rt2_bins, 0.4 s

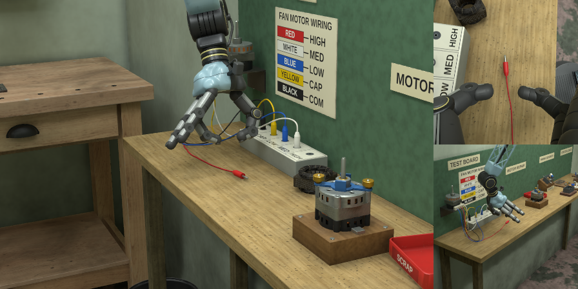R 707 -185 68, -16 -44 -88, -98 21 7, 39, tips 0 -32 158, 30 125 157, 0 30 160, -30 125 156. Camera -238 -1357 522, 59 76 -29, 78 -62 -3

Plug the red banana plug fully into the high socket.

0 126 126 122 109 137 139 191 128 128 128 128 128 128 128 128 128 128 128 128
